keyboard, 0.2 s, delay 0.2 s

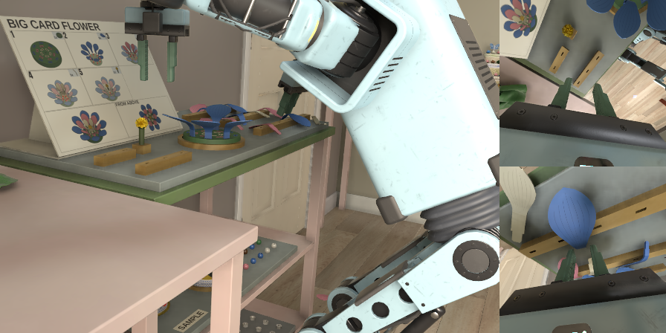R 116 232 1598, -29 93 21, -61 -1 -80, 28. L -170 94 1031, 1 100 0, 100 -1 -10, 40. Base. Camera 1085, 1 25 97, 100 -5 0

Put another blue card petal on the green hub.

R> x3
